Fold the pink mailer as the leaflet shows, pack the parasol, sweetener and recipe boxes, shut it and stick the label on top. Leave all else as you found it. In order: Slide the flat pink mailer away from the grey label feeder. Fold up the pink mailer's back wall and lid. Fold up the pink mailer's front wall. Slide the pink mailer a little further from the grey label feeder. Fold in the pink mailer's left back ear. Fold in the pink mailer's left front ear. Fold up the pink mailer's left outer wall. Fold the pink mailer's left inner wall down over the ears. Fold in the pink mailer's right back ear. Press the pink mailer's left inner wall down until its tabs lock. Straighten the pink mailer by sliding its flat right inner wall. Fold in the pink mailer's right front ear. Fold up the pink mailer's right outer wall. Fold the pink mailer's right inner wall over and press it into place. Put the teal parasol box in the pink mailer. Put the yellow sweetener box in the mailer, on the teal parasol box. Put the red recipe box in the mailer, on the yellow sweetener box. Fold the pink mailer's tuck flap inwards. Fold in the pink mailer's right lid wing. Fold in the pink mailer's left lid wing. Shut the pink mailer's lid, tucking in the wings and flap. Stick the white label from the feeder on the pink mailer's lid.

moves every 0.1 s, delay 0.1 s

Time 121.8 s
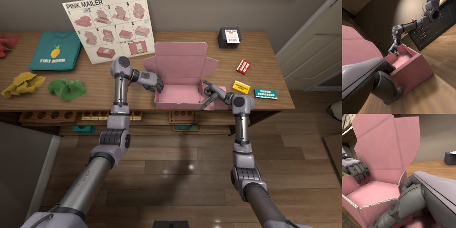C568 R539661338426567498484485597096t547471612i522542564m505638616r489537558l473536555e571645235 L478658344527596500404527503006t515460621i522440624m505439623r488438621l468436609e447623269 E500569

Rt500497498m500493504 L503508499500500506500i500512496m500509496r500502499l498503500
Rm500496502 L502508499499500503500t502481493i500511496r500502499l500500501
Lt503475489i499512496m500504500r500502500
Rt500497498m500501498 Lr500501500l500501500
R500500498m500502497 L503508498
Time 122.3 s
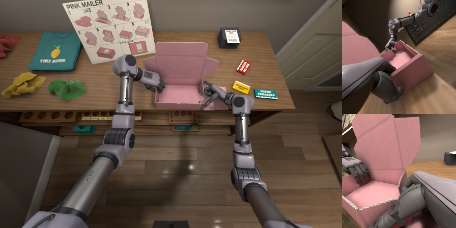C568 R539661338426567498484485598096t547469611i522542564m505636616r489537558l473536555e571645235 L478658344519598500402519503005t515460621i522441624m505440622r488439620l468436610e449622269 E500569

R503500493500500500500m500502497 L507508495
R507500488500502499500t500498498m500500499 L510508491499502500500
R510501485500503499500t500497498m500497502 L512508488499503500500
R509501485m500495505 L511508488499502500500
R507501488500501500500t501500500m500495505 L509508489499502500500
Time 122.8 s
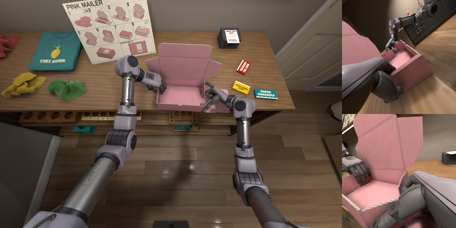C568 R542661334426567500486485598096t546467609i522542564m505638613r489537558l473536555e574646230 L480658343519598500402519506003t515458621i522440624m505439624r488438621l468436609e451623268 E500569

R505500490500501500500m500495505 L507508490
R503501493500501500500m500494505
Rt500499499
Rm500496503
Rm500497501
